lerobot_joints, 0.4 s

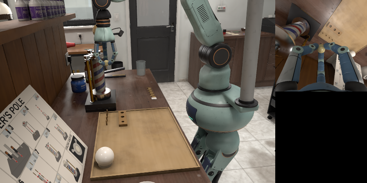R joints -6 18 86 1 71 -90, 510 53 258, 1 2 -100, -10 100 2, 16, tips 0 -16 146, 14 8 146, -14 8 146. Torso joints 314. Base. Camera 454 982 494, -8 -92 -39, -99 10 -3
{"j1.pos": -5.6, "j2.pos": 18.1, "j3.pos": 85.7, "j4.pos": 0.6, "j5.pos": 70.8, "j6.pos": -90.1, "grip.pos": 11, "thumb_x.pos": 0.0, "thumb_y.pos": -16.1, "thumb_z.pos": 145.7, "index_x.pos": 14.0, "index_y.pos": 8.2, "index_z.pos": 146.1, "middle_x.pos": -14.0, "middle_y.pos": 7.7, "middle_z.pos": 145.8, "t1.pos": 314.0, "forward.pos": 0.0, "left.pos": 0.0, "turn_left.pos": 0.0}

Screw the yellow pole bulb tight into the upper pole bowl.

{"j1.pos": 1.4, "j2.pos": 21.6, "j3.pos": 69.4, "j4.pos": 0.6, "j5.pos": 83.9, "j6.pos": -126.7, "grip.pos": 1, "thumb_x.pos": 0.0, "thumb_y.pos": -7.4, "thumb_z.pos": 141.6, "index_x.pos": 1.7, "index_y.pos": 1.0, "index_z.pos": 139.4, "middle_x.pos": -1.7, "middle_y.pos": 0.8, "middle_z.pos": 139.2, "t1.pos": 314.0, "forward.pos": 0.0, "left.pos": 0.1, "turn_left.pos": 0.0}
